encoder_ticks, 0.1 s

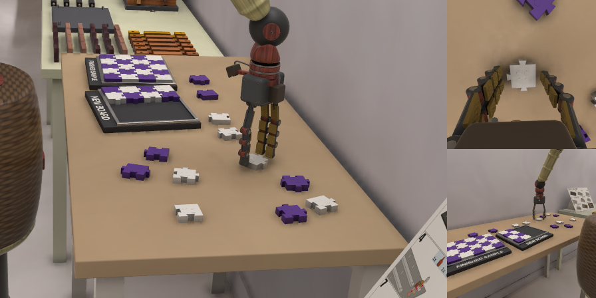R joints 15 31 31 79 0 39 40, 640 -158 29, 0 0 -100, -82 -57 0, 67. Torso joints 272. Base. Camera 59 -1533 659, 32 86 -39, 95 -31 9
2215,2395,2406,2946,2049,2490,2507,67,272,0,0,2048

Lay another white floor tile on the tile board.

2215,2395,2406,2946,2049,2490,2507,47,272,0,0,2048
